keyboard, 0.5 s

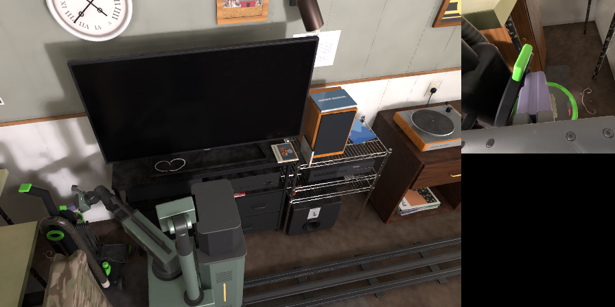R -833 1415 1006, -90 26 -35, -36 1 93, 0. Base. Camera 2133, 0 71 70, 100 0 0

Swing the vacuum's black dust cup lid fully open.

> a1 r14 s33 k2 q18 j4
